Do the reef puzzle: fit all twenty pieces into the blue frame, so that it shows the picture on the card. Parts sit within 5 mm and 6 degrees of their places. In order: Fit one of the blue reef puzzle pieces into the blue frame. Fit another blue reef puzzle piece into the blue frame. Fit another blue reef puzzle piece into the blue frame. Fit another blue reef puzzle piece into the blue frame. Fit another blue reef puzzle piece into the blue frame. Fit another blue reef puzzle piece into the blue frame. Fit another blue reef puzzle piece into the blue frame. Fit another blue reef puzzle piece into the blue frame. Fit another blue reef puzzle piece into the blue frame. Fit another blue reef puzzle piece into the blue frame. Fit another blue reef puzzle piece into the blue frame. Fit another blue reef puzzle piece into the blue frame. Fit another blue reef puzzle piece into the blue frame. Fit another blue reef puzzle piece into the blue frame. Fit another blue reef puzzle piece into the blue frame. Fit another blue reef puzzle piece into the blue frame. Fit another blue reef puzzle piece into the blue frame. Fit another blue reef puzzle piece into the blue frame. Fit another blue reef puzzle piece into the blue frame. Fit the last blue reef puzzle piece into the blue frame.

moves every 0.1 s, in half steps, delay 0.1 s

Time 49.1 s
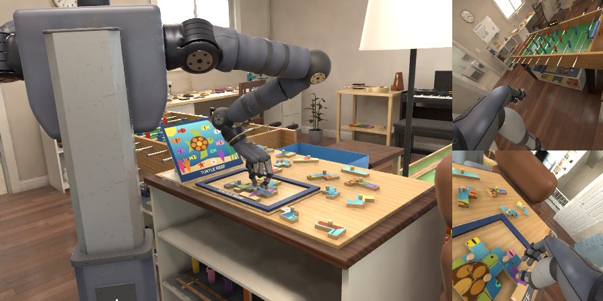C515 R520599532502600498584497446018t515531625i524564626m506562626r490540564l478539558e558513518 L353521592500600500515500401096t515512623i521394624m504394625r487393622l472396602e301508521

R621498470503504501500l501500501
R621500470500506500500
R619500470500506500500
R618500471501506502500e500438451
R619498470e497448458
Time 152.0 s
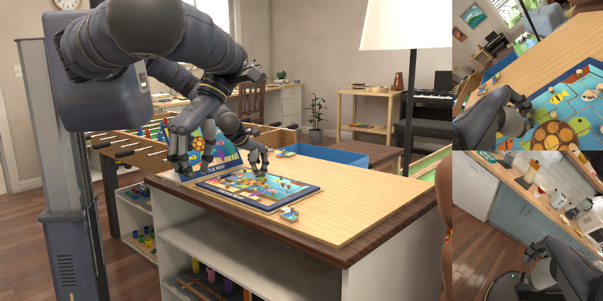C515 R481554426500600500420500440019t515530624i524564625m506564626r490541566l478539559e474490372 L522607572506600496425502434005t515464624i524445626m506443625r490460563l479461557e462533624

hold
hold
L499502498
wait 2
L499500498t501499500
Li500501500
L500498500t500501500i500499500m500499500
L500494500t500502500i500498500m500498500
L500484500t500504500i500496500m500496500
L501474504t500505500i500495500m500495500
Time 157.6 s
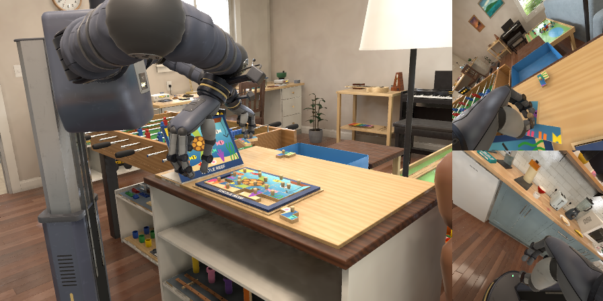C515 R481554426500600500420500440019t515530624i524564625m506564626r490541566l478539559e474490372 L512585621501600501439501420005t514465624i524444625m506445625r490459563l478461557e435501638

L447530392501488502500
L447530392500488500500
L448530394498486501500e556560484
L448530396499486503500
L453526402501488502500
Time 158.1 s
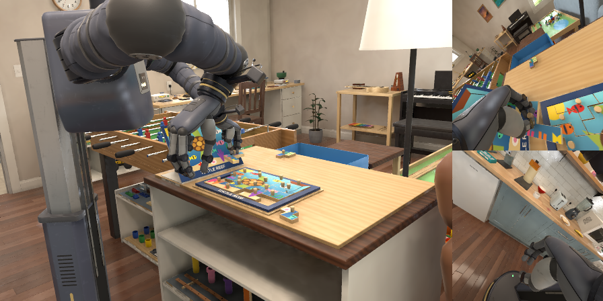C515 R481554426500600500420500440019t515530624i524564625m506564626r490541566l478539559e474490372 L499592595501600500449501414005t514465624i524444625m506445625r490459563l478461557e444512636

L456528414500490500500
L472534444500494500500t502497500
L488538475
L495526493
hold
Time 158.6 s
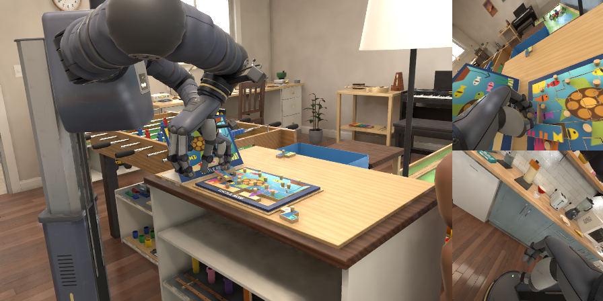C515 R481554426500600500420500440019t515530624i524564625m506564626r490541566l478539559e474490372 L491601579501600501454501411005t515465625i524444625m506445625r490459563l478461557e455530628

L500502500
hold
L500496500
L500480500498496501500
L500466500496492500500
L499476503489484498500
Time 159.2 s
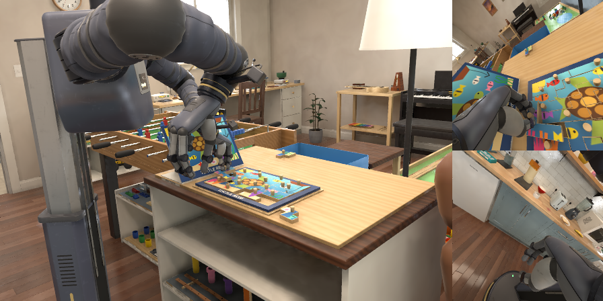C515 R481554426500600500420500440019t515530624i524564625m506564626r490541566l478539559e474490372 L491599579500600500456500410005t515465625i524444625m506445625r490459563l478461557e455528629

L500498504483478496500
L499520503488484496500
L499530503
L500520500e506502498
L500506500
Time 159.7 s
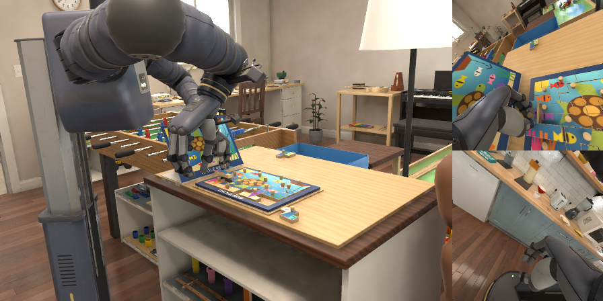C515 R481554426500600500420500440019t515530624i524564625m506564626r490541566l478539559e474490372 L491601579503600491467493406005t515465625i524444625m506445625r490459563l478461557e453527630

L500500500
hold
hold
L498504501
L499508498
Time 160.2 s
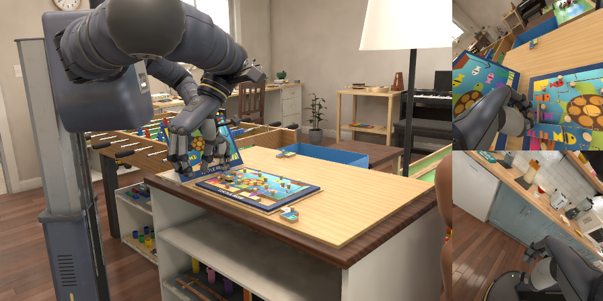C515 R481554426500600500420500440019t515530624i524564625m506564626r490541566l478539559e474490372 L491601579503600491467493406005t515465625i524444625m506445625r490459563l478461557e453527630

L499510498
L500508500
L500506500
L502504499
hold
